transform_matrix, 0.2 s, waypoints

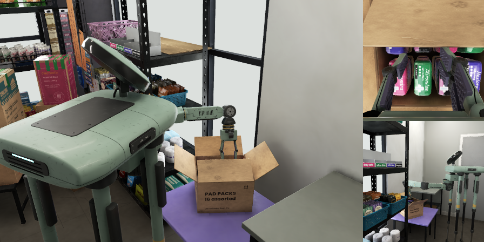R 744 -188 816, -28 -16 -95, -49 87 0, 56. Base. Camera -600 -632 1641, 81 44 -40, 47 -88 -2
matrix: -0.827 -0.485 -0.284 0.744 -0.459 0.874 -0.158 -0.188 0.325 0.000 -0.946 0.816; gripper: 0.056
base: 0.000 0.000 0.000

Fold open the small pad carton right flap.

matrix: -0.821 -0.485 -0.301 0.723 -0.456 0.874 -0.166 -0.200 0.344 0.000 -0.939 0.838
